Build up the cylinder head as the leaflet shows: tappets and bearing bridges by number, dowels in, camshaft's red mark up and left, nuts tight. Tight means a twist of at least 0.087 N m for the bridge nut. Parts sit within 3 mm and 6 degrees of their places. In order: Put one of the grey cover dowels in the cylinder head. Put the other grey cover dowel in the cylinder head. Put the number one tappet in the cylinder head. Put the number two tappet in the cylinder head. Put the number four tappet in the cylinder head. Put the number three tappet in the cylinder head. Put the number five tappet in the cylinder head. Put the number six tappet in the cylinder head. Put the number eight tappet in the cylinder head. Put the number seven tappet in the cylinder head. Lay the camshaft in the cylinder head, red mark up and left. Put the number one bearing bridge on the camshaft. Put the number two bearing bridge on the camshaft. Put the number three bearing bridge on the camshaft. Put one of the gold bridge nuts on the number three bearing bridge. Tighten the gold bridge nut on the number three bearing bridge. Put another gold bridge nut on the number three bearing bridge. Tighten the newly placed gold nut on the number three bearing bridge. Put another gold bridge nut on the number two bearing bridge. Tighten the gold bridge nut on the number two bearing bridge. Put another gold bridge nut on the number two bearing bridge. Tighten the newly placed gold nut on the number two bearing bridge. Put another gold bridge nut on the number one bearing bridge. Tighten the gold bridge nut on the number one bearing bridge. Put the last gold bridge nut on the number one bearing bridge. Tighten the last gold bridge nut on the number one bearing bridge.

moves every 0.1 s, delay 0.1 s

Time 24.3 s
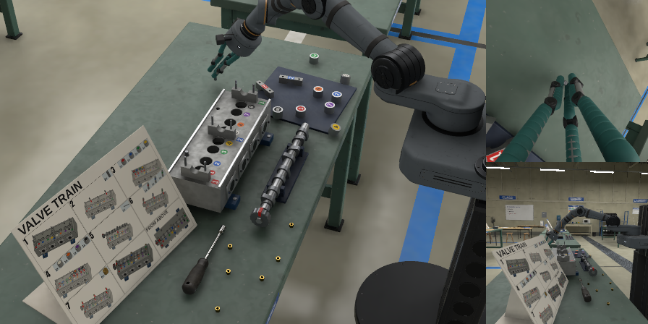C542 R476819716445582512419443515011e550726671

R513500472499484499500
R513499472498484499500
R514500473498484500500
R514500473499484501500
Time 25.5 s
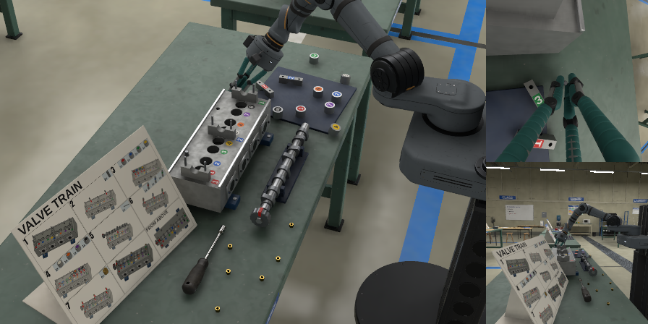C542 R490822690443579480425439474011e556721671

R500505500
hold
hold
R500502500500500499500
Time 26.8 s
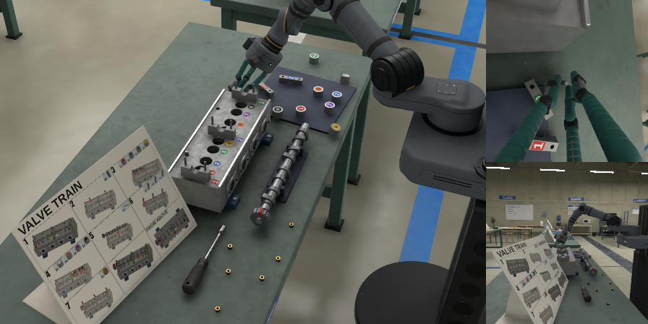C542 R490823690446582481423442473023e555721670

R499484499508500473500
R496490500509500472500
R496497501509500474500
R498501501508500478500
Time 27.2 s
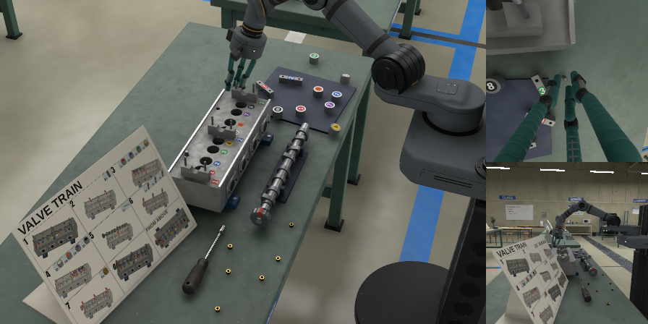C542 R490816689484599493407483467023e543721661

R499502501505501487500
hold
R501500501501500500500
hold
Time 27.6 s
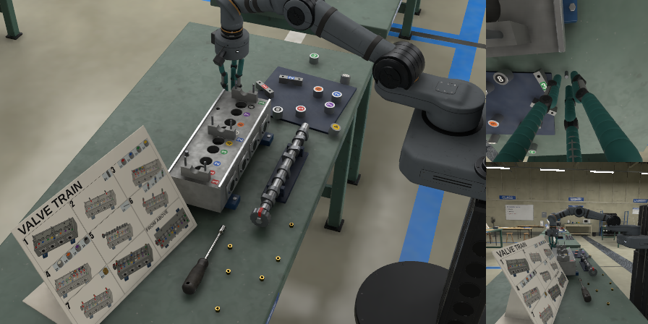C542 R490816690500600500405500468023e538729660

hold
R500509500
R500517501
R500518501
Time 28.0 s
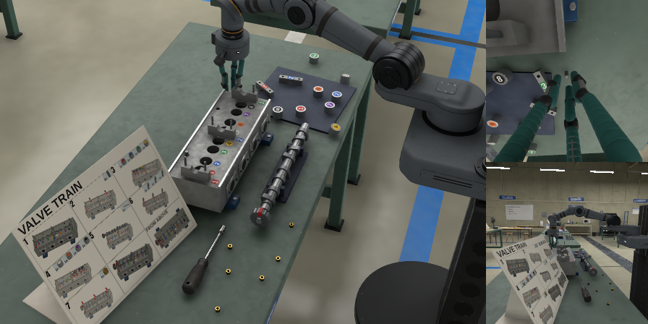C542 R490819690500600500406500467023e538730659

R500512500
R500506499
hold
R500500500
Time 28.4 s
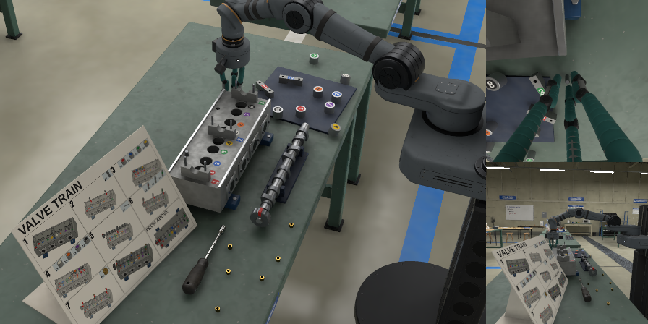C542 R490823690500600500406500467023e538732660

R500500500500500500476
hold
R500501500
hold
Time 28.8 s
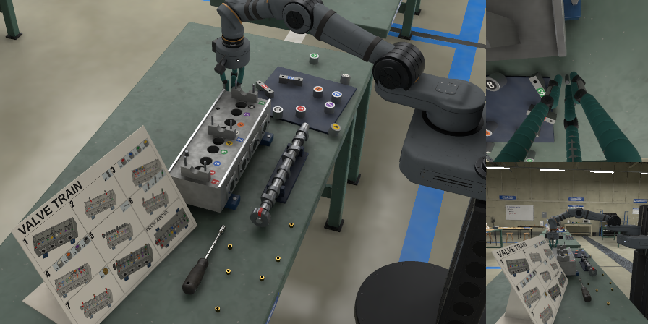C542 R490823690500600500406500467013e538732660

hold
hold
hold
hold
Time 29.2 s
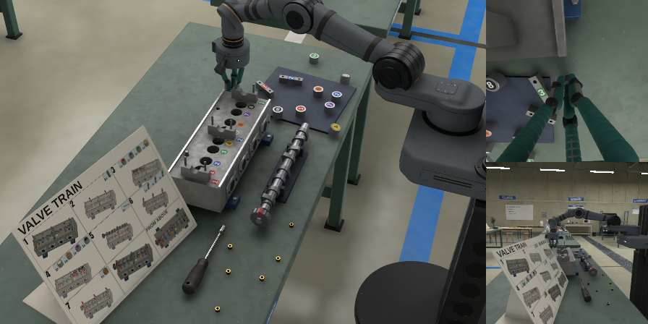C542 R490823690500600500406500467008e538732660

hold
hold
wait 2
R499482498500499500500
R498464494500498500500
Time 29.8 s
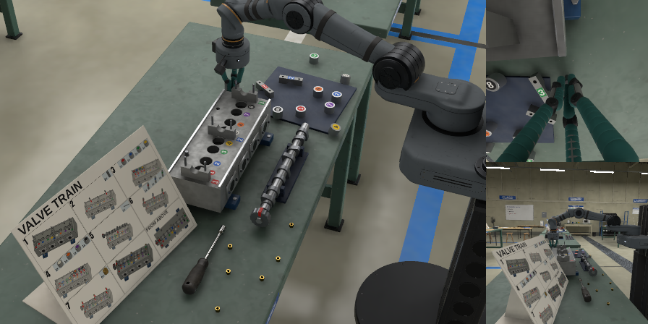C542 R490823690500600500406500467008e538732660

R498454487500497499500
R497453482500495499500
R494453478500494499500
R494456473499493499500
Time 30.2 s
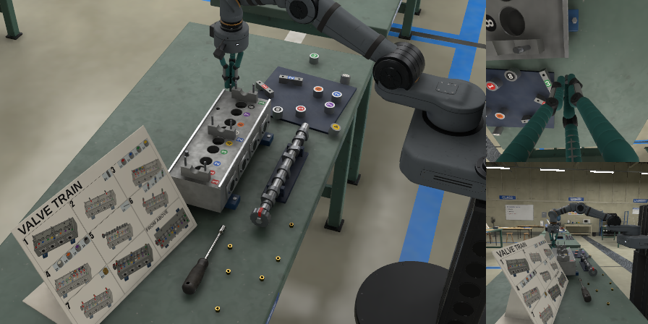C542 R488803684499600501408500461008e540718654

R492464465499490499500
R490476458500488499500
R487492452500487499500
R487504451500486500500
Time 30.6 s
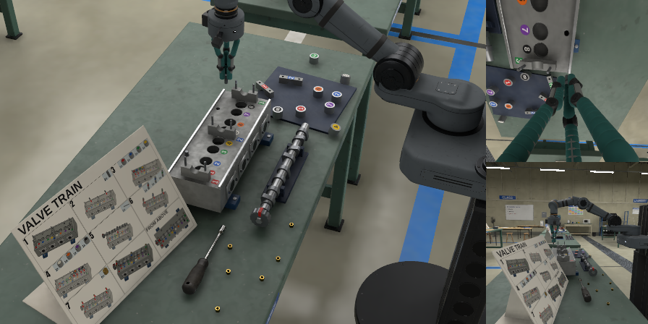C542 R485789671499600500414500450008e539712646

R489511460500488500500
R492512472499492500500
R496509486499496500500
hold
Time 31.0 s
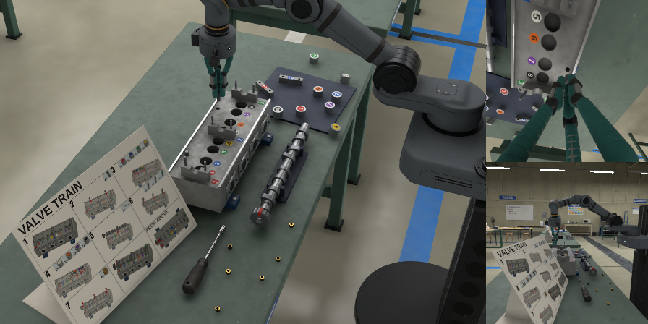C542 R481793653500600501424500435008e537710636

R500500499
hold
R500501500
R500506500
